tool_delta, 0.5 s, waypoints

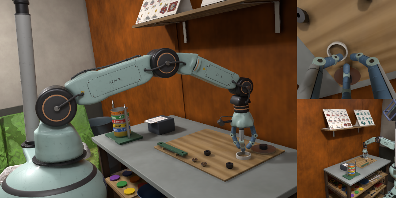R 339 456 1069, 0 100 0, 41 0 91, 22, tips 0 -19 147, 16 9 147, -17 10 146. Base. Camera 498, -2 19 98, 99 12 0

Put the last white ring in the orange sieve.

R500501519500500500499t500503500i498499500m502499500
